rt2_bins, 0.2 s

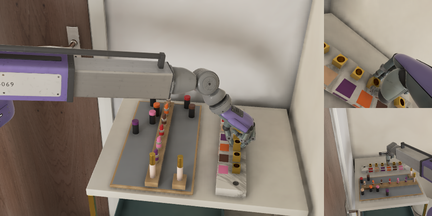R 730 436 873, 0 0 -100, 98 19 0, 17, tips 15 30 122, 24 61 123, 6 62 123, -8 29 64, -17 31 57. Base. Camera 874 -530 1619, -31 77 -55, 93 37 0

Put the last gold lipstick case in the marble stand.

0 128 128 125 128 128 128 248 128 128 128 128 128 128 128 128 128 128 128 128 128 128 128 128 128 128
